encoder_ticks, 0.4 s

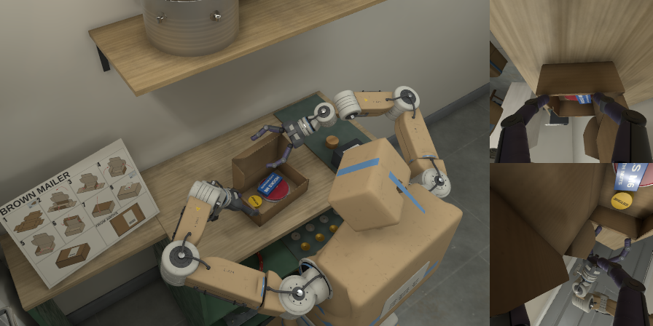R joints 116 33 -89 105 -36 6 -14, 478 9 223, 35 80 -48, -87 9 -48, 86, tips 0 -54 145, 0 50 146. L joints 112 44 -97 105 -51 28 -12, 424 117 85, 3 -65 -76, 100 5 0, 70, tips 0 43 146, 0 -43 147. Torso joints 328. Base. Camera -240 665 1269, 51 -42 -75, -63 -78 0
3369,2424,1040,3244,1634,2117,1890,86,0,-54,145,0,50,146,3327,2545,949,3239,1463,2363,1906,70,0,43,146,0,-43,147,328,0,0,2048

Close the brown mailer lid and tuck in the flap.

3409,2365,1021,3033,1524,2376,1911,85,0,-51,146,0,50,146,3318,2541,945,3243,1467,2347,1908,71,0,46,147,0,-42,148,328,0,0,2048
